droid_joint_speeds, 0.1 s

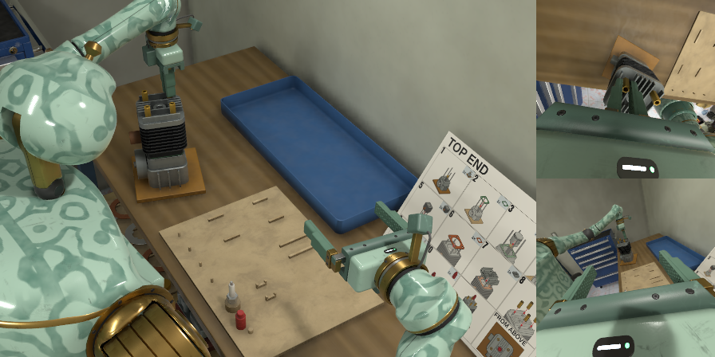R joints 25 51 5 122 -76 73 -57, 424 -200 389, 24 97 -7, 97 -24 -9, 110. L joints 79 53 -48 65 119 -137 -137, 551 486 227, 0 0 -100, -22 -98 0, 12. Torso joints 310. Base. Camera -153 -722 1109, 49 60 -64, 77 -64 -1

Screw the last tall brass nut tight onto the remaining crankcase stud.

[0.00, 0.00, 0.00, 0.00, 0.00, 0.00, 0.00, 0.00, 0.00, -0.01, 0.00, -0.01, 0.00, 0.00, -0.03, 0.80, 0.000, 0.000, 0.000, 0.00]
